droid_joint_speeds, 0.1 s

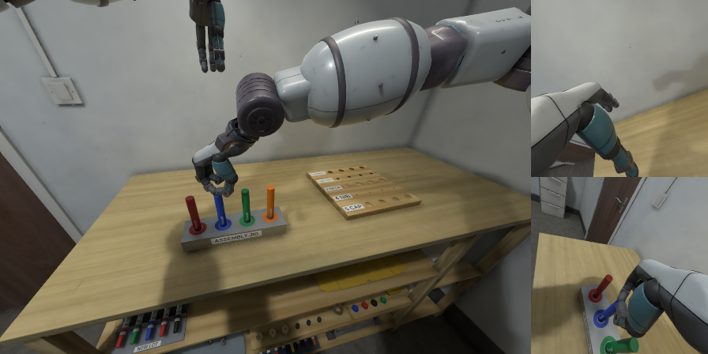R joints -14 132 58 126 86 -46 45, 646 -79 989, 0 1 -100, 81 58 0, 0, tips 24 49 133, 28 65 134, 9 54 92. L joints 148 6 -71 69 70 -100 58, 817 -144 1277, 0 0 -100, -100 0 0, 119, tips 22 14 152, 30 -130 154, 6 -130 154. Torso joints 290. Base. Camera 255 -37 1263, 78 -36 -51, -41 -91 0

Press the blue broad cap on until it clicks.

[-0.02, 0.01, -0.01, -0.01, -0.03, 0.02, 0.01, 1.00, 0.009, 0.022, -0.012, 0.010, -0.028, -0.021, 0.000, 0.000, -0.042, 0.00, 0.00, 0.00, 0.00, 0.00, 0.00, 0.00, 0.00, 0.000, 0.000, 0.000, 0.000, 0.000, 0.000, 0.000, 0.000, 0.000, -0.001, 0.000, 0.000, 0.00]
